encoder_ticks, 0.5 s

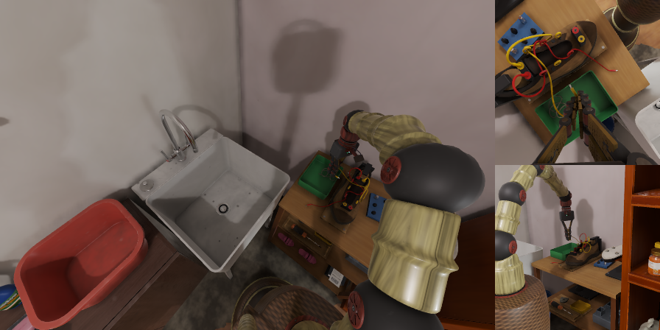R joints -21 31 15 76 -5 63 -34, 651 215 141, -6 -11 -99, -84 54 -1, 1. Torso joints 160. Base. Head 39 54. Camera 36 240 841, 46 37 -81, 62 -78 0
1810,2403,2220,2914,1990,2765,1666,1,160,0,0,2048,2487,2661

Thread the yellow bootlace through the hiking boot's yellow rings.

1815,2367,2239,2964,1932,2729,1438,0,160,0,0,2048,2486,2662
